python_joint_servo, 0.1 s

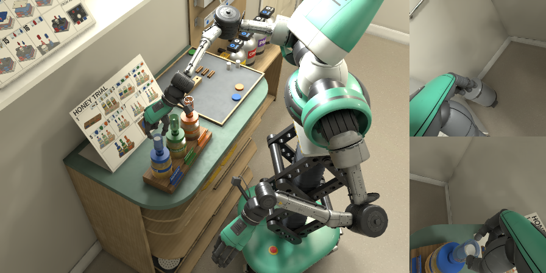R joints 102 16 -101 82 67 -57 57, 576 60 1052, 3 1 -100, 94 33 3, 15, tips 15 25 125, 15 69 126, 7 42 73, -10 39 65, -22 39 58. L joints -24 41 34 132 29 -86 38, 350 455 970, -1 1 -100, -82 -57 0, 96, tips 15 12 123, 21 -106 124, 4 -106 125, -12 -107 122, -28 -104 102. Torso joints 321. Base. Camera 448 1001 2083, -3 -67 -74, -100 5 -1
right.servo_j([1.773, 0.282, -1.762, 1.438, 1.176, -1.003, 0.992])
right.gripper.move(0.015)
right.move_thumb(0.015, 0.025, 0.125)
right.move_index(0.015, 0.069, 0.126)
right.move_middle(0.007, 0.042, 0.073)
right.move_ring(-0.010, 0.039, 0.065)
right.move_little(-0.022, 0.039, 0.058)
left.servo_j([-0.427, 0.717, 0.592, 2.312, 0.510, -1.501, 0.669])
left.gripper.move(0.096)
left.move_thumb(0.015, 0.012, 0.123)
left.move_index(0.021, -0.106, 0.124)
left.move_middle(0.004, -0.106, 0.125)
left.move_ring(-0.012, -0.107, 0.122)
left.move_little(-0.028, -0.104, 0.102)
torso.move(0.321)
base.move(0.000, 0.000, 0.000)

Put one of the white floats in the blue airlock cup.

right.servo_j([1.773, 0.287, -1.761, 1.446, 1.168, -0.998, 1.000])
right.gripper.move(0.016)
right.move_thumb(0.016, 0.025, 0.125)
right.move_middle(0.007, 0.043, 0.074)
right.move_ring(-0.010, 0.040, 0.066)
right.move_little(-0.022, 0.039, 0.060)
